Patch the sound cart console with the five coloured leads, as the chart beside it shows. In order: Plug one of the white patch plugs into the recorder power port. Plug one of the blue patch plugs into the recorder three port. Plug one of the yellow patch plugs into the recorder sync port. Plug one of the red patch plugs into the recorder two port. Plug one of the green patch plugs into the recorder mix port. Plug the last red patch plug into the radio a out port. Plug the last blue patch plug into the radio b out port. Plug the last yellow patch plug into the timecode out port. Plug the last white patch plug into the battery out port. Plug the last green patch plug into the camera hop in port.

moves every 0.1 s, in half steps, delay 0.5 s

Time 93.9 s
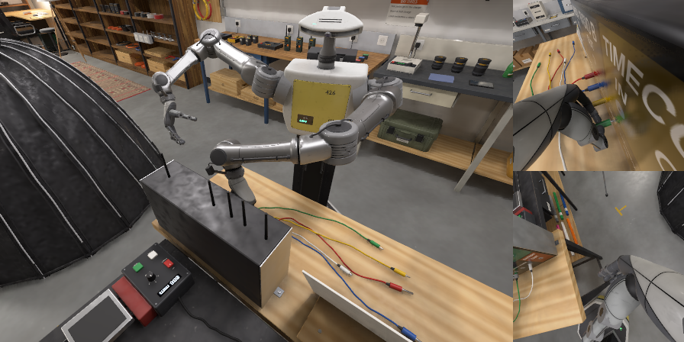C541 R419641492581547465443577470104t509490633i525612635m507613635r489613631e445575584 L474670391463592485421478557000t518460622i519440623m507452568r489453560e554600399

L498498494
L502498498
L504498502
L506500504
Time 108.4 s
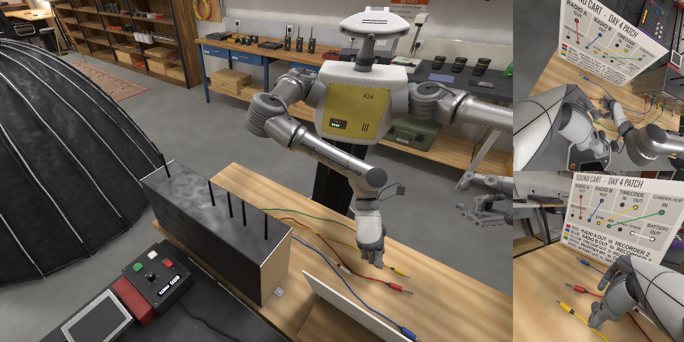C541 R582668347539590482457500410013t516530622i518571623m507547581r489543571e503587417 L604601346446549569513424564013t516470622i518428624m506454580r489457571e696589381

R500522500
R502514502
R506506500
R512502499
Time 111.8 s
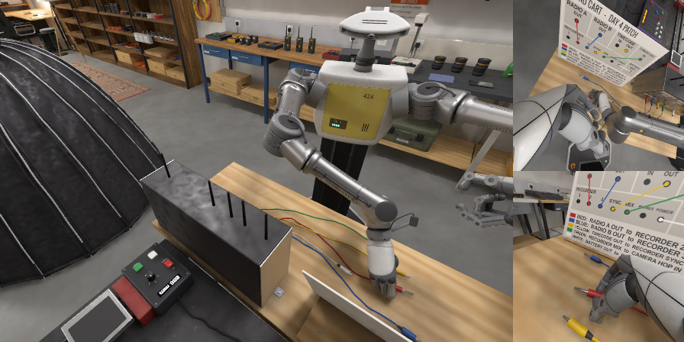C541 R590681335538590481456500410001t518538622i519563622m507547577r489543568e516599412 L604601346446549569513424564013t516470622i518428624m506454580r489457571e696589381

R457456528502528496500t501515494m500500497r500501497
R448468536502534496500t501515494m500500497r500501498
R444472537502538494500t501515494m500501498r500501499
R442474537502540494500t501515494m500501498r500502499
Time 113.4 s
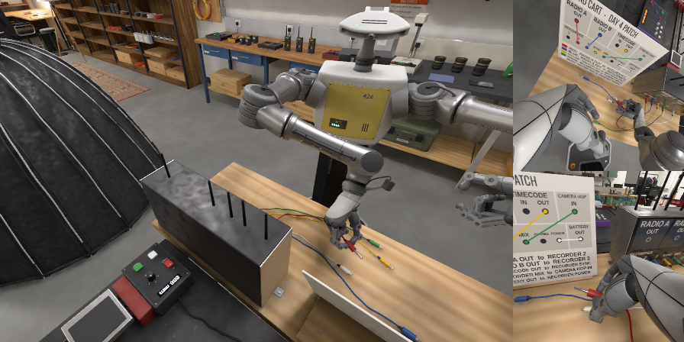C541 R556654355525587458406512468001t518539622i519563623m507548568r489547560e495579421 L604601346446548569513424564013t516470622i518428624m506454580r489457571e696589381

R442474537504540494500t501515494
R442476535504540494500t501515494
R440476535502540494500t501515494
R440476535502540494500t501515494e479478523
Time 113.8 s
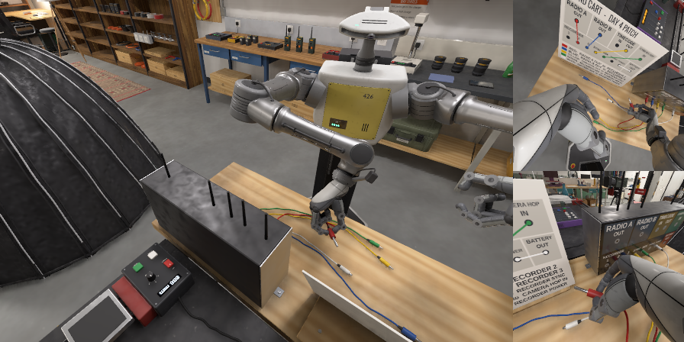C541 R544649362517587453401517496001t518539622i519563623m507548568r489547560e490577425 L604601346446548569513424564013t516470622i518428624m506454580r489457571e696589381

R445480530504538494500t501515494e487466521
R451484520504536496500t501515494
R458496504502530496500t501515494
R464508492502524496500t501515494
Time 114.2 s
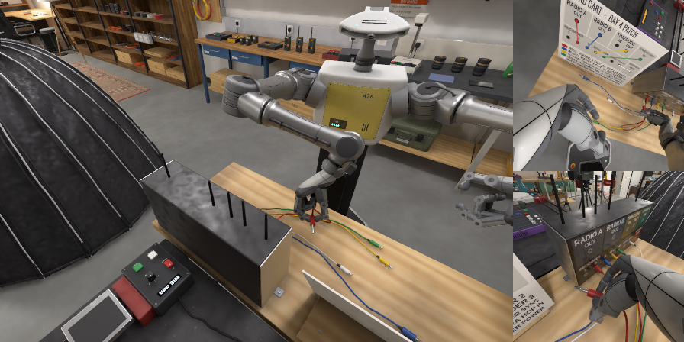C541 R532644369507587452405521524001t518539622i519563623m507548568r489547560e483575430 L604601346446548569513424564013t516470622i518428624m506454580r489457571e696589381

R471514483502518496500t501515494
R477514481500514498500t501515494
R487510485500510500500t501515494
R492506492500506500500t501515494
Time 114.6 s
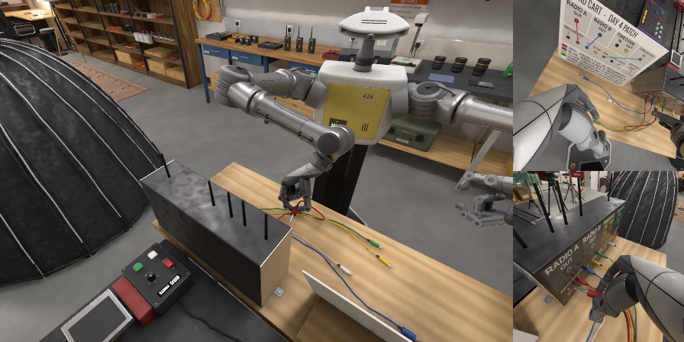C541 R522641374498588453415524548001t518539622i519563623m507548568r489547560e480571434 L604601346446549569513424564013t516470622i518428624m506454580r489457571e696589382

R496502498t501515494
R496500500t501515494
Rt501515494
Rt501515494
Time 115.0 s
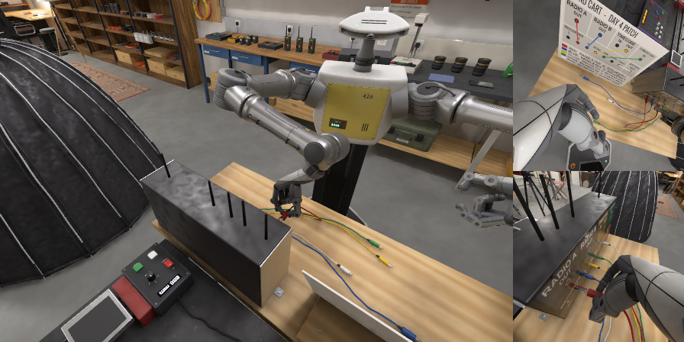C541 R516644370494589454422525558001t518539622i519563623m507548568r489547560e480574433 L604601346446549569513424564013t516470622i518428624m506454580r489457571e696589382

Rt501515494
Rt501515494
Rt501515494
Rt501515494
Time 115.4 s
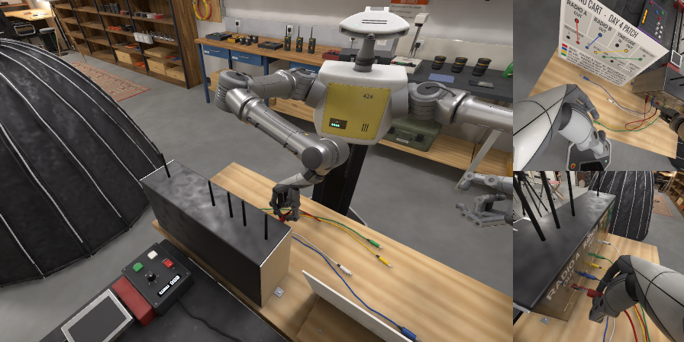C541 R515644369494589454423525559001t518539622i519563623m507548568r489547560e480574432 L604601346446549569513424564013t516470622i518428624m506454580r489457571e696589382

R498498504t501515494
R496498504500502500500t501515494
R492500502500504498500t501515494
R492500500500506498500t501515494
R492500500t501515494
R492498498500502500500t501515494
R490498496t500515494
R490498494t500515494
R490498494t500515494
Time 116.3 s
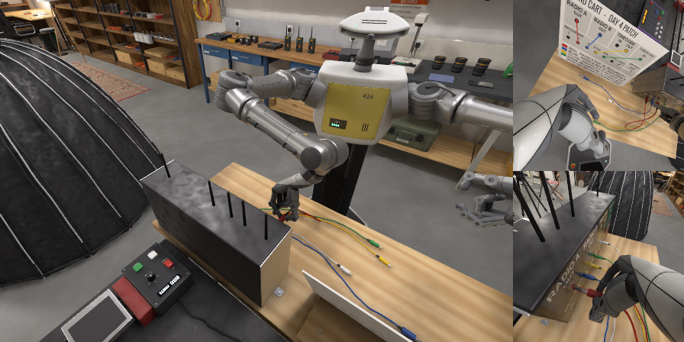C541 R514644369493589455425525561001t518539622i519563623m507548568r489547560e480575433 L604601346446549569513424564013t516470622i518428624m506454580r489457571e696589382

R492498494t500515494
R492498496t500515494
R494498498t500515494
Rt500515494
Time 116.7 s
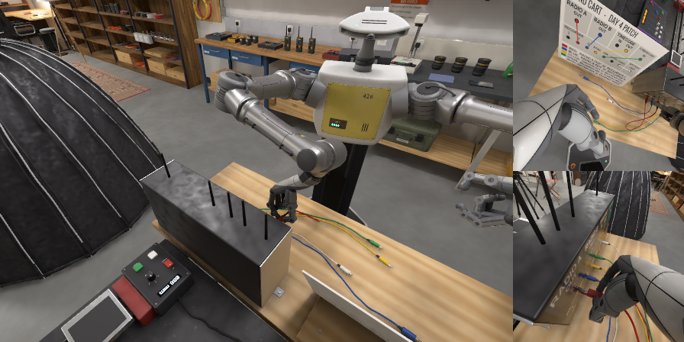C541 R513644367493589455426525562001t518539622i519563623m507548568r489547560e480575433 L604601346446549569513424564013t516470622i518428624m506454580r489457571e696589382

Rt500515494
Rt500515494
Rt500518493i503483492
R496500500t501522490i504480489
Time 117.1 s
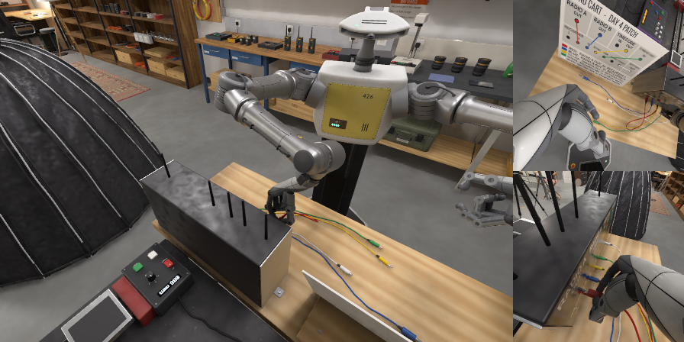C541 R511644366493589455426525562001t518539622i519563623m507548568r489547560e480575433 L604601346446549569513424564013t516470622i518428624m506454580r489457571e696589382

R494498496t501523489i504479488
R492498494t501524489i504478488
R490498492t501523490
R488500489t501523490
R487500487t501523490i503478487
R487498487t501523489
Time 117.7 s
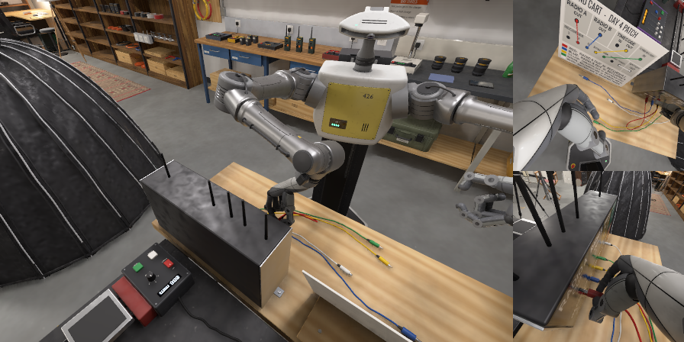C541 R511644365493589455426525562001t518539621i519563623m507548568r489547560e480575432 L604601346446549569513424564013t516470622i518428624m506454580r489457571e696589381

R485498485t501523489
R483500483t501523489
R481500481t502523490
Rt502523490
